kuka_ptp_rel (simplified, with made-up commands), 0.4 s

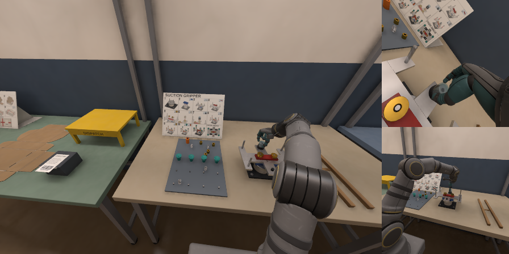R joints 12 25 -18 75 37 56 -54, 570 -150 112, 0 0 -100, 97 23 0, 22, tips 17 16 105, 12 64 106, 5 37 62. Torso joints 400. Base. Camera 28 168 562, 82 9 -57, 11 -99 0

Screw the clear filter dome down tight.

PTP_REL {A1 0.02, A2 0.30, A3 -0.02, A4 -0.61, A5 -0.19, A6 0.50, A7 -0.14}
GRIP(19.1)
SET_thumb({thumb_x -2.4, thumb_y -1.4, thumb_z 0.3})
